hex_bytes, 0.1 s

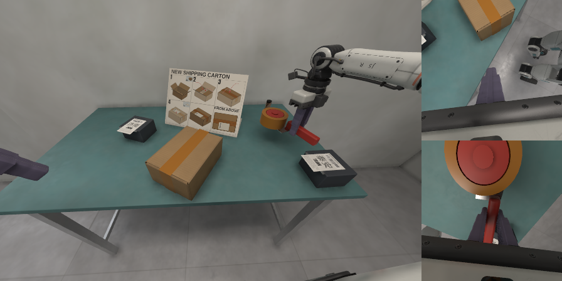R 344 342 455, 3 100 -4, 92 -1 40, 22. L -326 214 160, 30 92 25, 64 0 -77, 0. Base. Camera 1284, 0 65 76, 100 0 0

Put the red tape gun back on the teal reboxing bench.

800800800800800800FFF800800800800800800FFF9577FC77F
